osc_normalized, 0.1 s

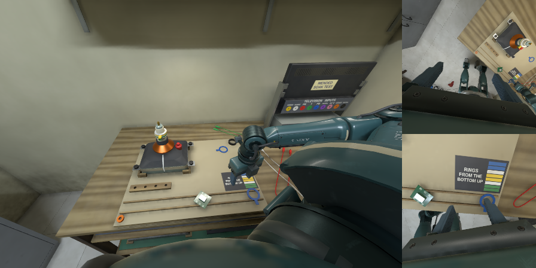R 261 -349 116, 0 -1 -100, -18 -98 1, 65. L 500 181 564, 0 0 -100, 0 -100 0, 110. Base. Head -34 39. Camera 100 -49 581, 64 -44 -62, -57 -82 0

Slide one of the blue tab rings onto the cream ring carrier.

[-0.078, -0.074, -0.079, -0.006, 0.005, 0.026, -0.18, 0.000, 0.000, 0.000, 0.000, 0.000, 0.000, -1.00, 0.000, 0.000, 0.000, 0.000, 0.000]
